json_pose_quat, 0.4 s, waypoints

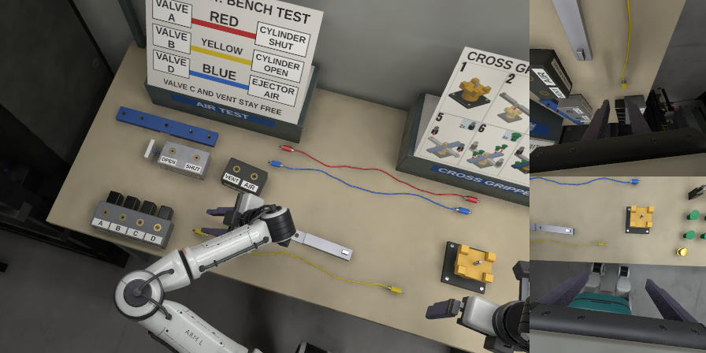R 301 -46 1118, 0 0 -100, 0 -100 0, 128. L 331 536 933, -6 67 -74, -99 -15 -6, 36. Base. Camera 130 309 2024, 31 13 -94, 39 -92 1
{"right": {"position": [0.301, -0.046, 1.118], "rotation": [0.001, -1.000, 0.000, 0.000], "gripper": 0.128}, "left": {"position": [0.331, 0.536, 0.933], "rotation": [0.254, -0.715, 0.600, 0.252], "gripper": 0.036}, "base": [0.000, 0.000, 0.000]}

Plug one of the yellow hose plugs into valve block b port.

{"left": {"position": [0.311, 0.556, 0.893], "rotation": [0.259, -0.678, 0.628, 0.282]}}
